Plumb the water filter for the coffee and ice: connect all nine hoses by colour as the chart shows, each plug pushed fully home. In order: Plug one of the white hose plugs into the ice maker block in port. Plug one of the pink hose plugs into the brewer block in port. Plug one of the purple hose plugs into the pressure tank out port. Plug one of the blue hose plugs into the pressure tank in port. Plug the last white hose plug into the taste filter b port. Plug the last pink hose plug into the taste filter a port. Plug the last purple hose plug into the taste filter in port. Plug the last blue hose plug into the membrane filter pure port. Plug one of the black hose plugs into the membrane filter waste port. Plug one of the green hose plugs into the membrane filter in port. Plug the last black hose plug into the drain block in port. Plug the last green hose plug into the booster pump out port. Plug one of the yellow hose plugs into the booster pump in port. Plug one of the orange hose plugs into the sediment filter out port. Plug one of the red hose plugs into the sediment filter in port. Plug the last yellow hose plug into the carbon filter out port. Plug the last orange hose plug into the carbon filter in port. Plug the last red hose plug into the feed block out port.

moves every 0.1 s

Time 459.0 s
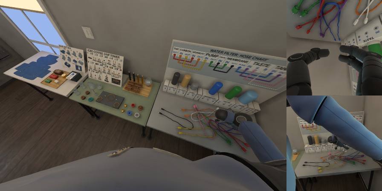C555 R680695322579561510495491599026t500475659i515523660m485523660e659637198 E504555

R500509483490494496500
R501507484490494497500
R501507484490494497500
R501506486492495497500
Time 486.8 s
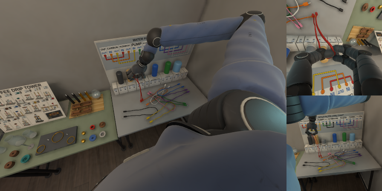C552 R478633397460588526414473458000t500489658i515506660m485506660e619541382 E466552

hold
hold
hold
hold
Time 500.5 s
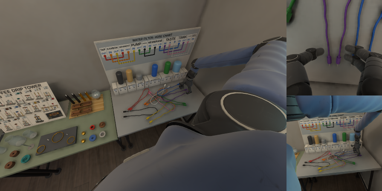C552 R614717436500600500462500593057t500459666i515539667m485539667e646558358 E466552

R499503498
R499503498
R499503498
R499503499
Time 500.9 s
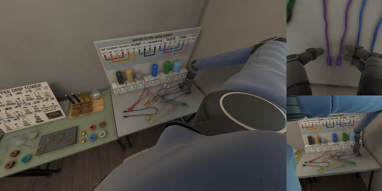C552 R614719436500600500462500593057t500459666i515539667m485539667e646559359 E466552

R499504499
R500504499
R500503499
R500503499
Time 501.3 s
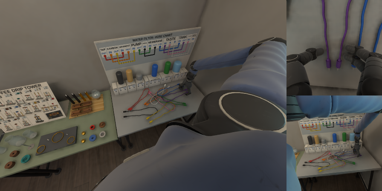C552 R614722436500600500462500593057t500459666i515539667m485539667e644559360 E466552

R500503498
R500503498
R499497499
hold
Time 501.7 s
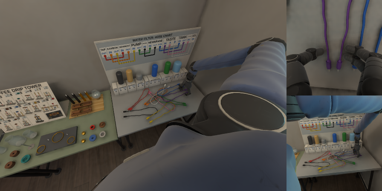C552 R614723436500600500462500593057t500460666i515539667m485539667e644560361 E466552

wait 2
R500498499
hold
Rt500503496i500495493m500495493
R499501498t500505493
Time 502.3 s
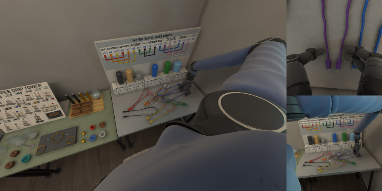C552 R614723436500600500462500593057t500459666i515539667m485539667e644560361 E466552

R499503498i500495494m500495494
R500503499i500496498m500496498
R500502499t500501499i500496500m500496500
Rt500501500i500495500m500495500
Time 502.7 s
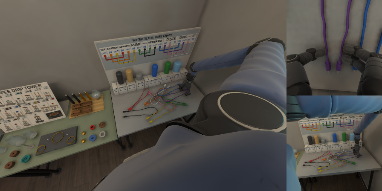C552 R614725436500600500462500593045t500464659i515532660m485532660e643560361 E466552

Rt500502500i500495500m500495500
Rt500503500i500495500m500495500
Rt500503500i500495500m500495500
Rt500506500i500495500m500495500
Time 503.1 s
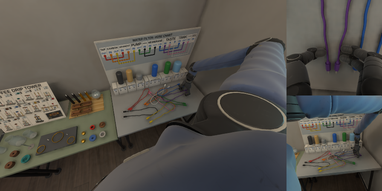C552 R614725436500600500462500593036t500467659i515526660m485526660e643560361 E466552

Rt500506500i500495500m500495500
Ri500495500m500495500
Rt500504500i500495500m500495500
Rt500504500i500495500m500495500
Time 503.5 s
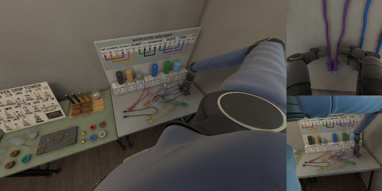C552 R614725436500600500462500593025t500473659i515520660m485520660e643560361 E466552

Rt500504500i500495500m500495500
Rt500505500i500495500m500495500
Rt500505500i500495500m500495500
Rt500505499i500495500m500495500
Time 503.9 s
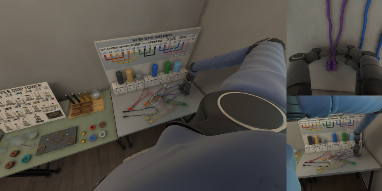C552 R614725436500600500462500593014t500478659i515515660m485515660e643560361 E466552

Rt500505499i500495500m500495500
Rt500505500i500495500m500495500
Rt500505500i500495500m500495500
Rt500502499i500494499m500494499
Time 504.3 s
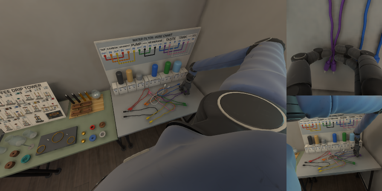C552 R614725436500600500462500593007t500482660i515511661m485511661e643560361 E466552

Rt500500499i500493499m500494499
Ri500498499m500493499
Rt500504498i500497498m500498498
Rt500511495i500493496m500494496
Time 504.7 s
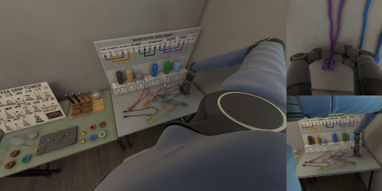C552 R614725436500600500462500593005t500480660i515509662m485507661e643560361 E466552

Rt500516492i500489493m500491493
Rt500518490i500487491m500488492
Ri500487492m500487492
hold
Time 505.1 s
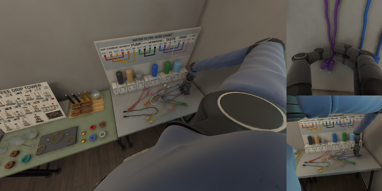C552 R614725436500600500462500593001t500484659i515508661m485508661e643560361 E466552

hold
Ri500486492
hold
hold
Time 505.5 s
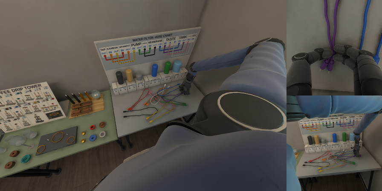C552 R614725436500600500462500593001t500484659i515508661m485507661e643560361 E466552

hold
hold
hold
hold
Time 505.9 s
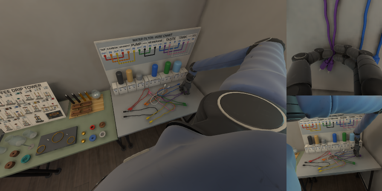C552 R614725436500600500462500593001t500484659i515508661m485507661e643560361 E466552

hold
R503489491500502500500
R508480482500504500500
R513479472500507501500
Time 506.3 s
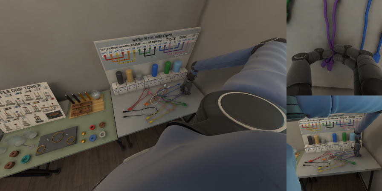C552 R615722433500600500464500593001t500484659i515508661m485507661e648558356 E466552

R514484466500510501500
R514488464500511500500
R514491462500510500500
R513495461500511500500
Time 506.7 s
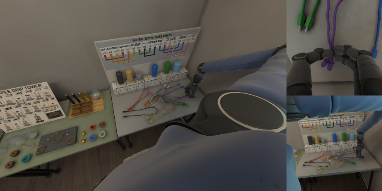C552 R622716417500600500480500598001t500484659i515508661m485507660e658555343 E466552

R511499460500511500500
R508504461499511501500e511498479
R508508463499510501500
R505513474500507500500
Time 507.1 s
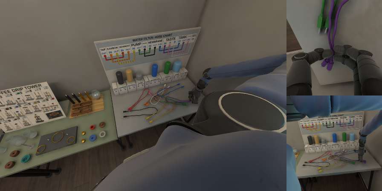C552 R626718401500600500497500600000t500484659i515508661m485507660e665553333 E466552

R503515486500504500500
R501510494
hold
R500498498t500516491
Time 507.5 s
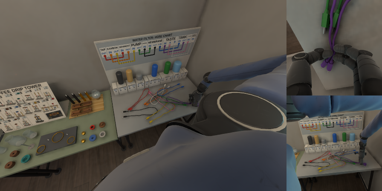C552 R627723397500600500500500600000t500484659i515507661m485507660e664553334 E466552

hold
hold
Rm500487492
R499499500
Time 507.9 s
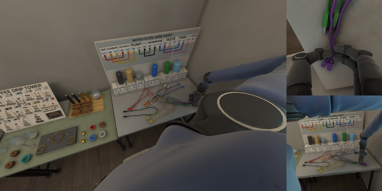C552 R627722397500600500500500600000t500485659i515508661m485507660e664553334 E466552

R498499500
R498499499
hold
hold
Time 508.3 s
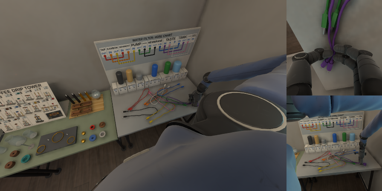C552 R627723397500600500500500600000t500485659i515508661m485507660e664553334 E466552

hold
Rt500514492i500488493m500489494
Rt500502497i500501498m500502499
Rt500485503i500520503m500521504
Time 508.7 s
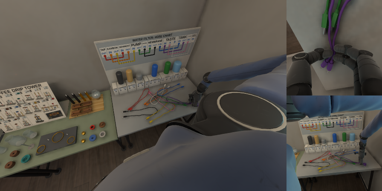C552 R627723397500600500500500600003t500484659i515509661m485509661e664553334 E466552

Rt500477504i500529503m500530504
Rt500476505i500528504m500527504
Rt500487502i500516501m500515501
Rt500496500i500506500
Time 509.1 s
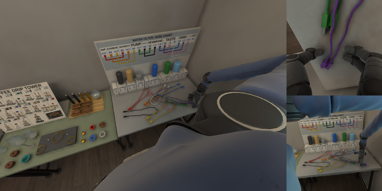C552 R627723397500600500500500600055t500460664i515538665m485537665e664553334 E466552

Ri500501500
hold
Rt500501499
Rt500501500
Rt500500501
Rt500499501
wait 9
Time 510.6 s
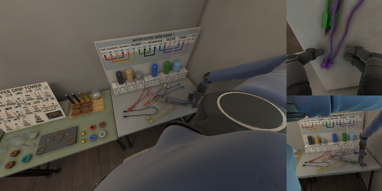C552 R627723397500600500500500600055t500461664i515538665m485538665e664553334 E466552

R500495499
R500486498
R500478498
R500475498
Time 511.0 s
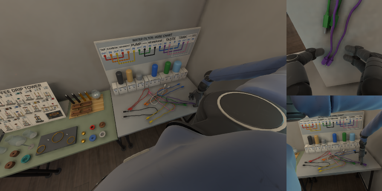C552 R627718397500600500500500600055t500461664i515538665m485538665e666552330 E466552

R499476499
R499477499e504500490
R499481499e504501491
R500489499
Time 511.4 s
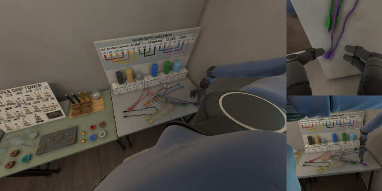C552 R627709397500600500500500600055t500461664i515538665m485538665e669550324 E466552

hold
hold
R494498511500499500500t500499502i500502504m500502504
R487497523500498500500t500493511i500506512m500507512
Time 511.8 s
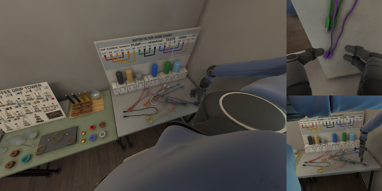C552 R626708399500600500500500600056t500460664i515539666m485539666e668551326 E466552

R481497535500495500500m500506511
R477498544500492500500i500504507m500504507
R476498547500491499500m500501502
R475498548501490499500
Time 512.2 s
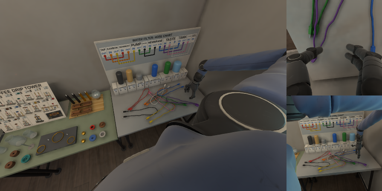C552 R617707417500600499489500599069t500453675i515545677m485545676e660554341 E466552

R475498548501490500500
R475497548500490500500t500499500
R475497548500491500500
R475499548501491499500e462507540
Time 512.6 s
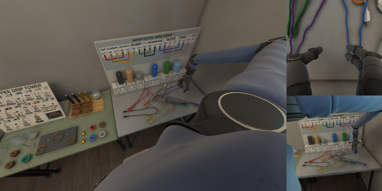C552 R606707440499600499474501597070t500453675i515545677m485546677e646558358 E466552

R478505542501490499500e461508538
R481510536501490500500e462511535
R489516521501493499500e470511525
R496517507502496499500
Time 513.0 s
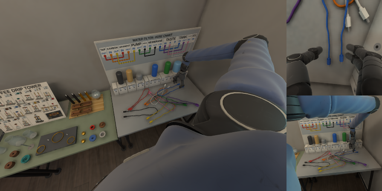C552 R598711455499600499462501592070t500453675i515545677m485546677e632561372 E466552

R500510500
hold
hold
hold
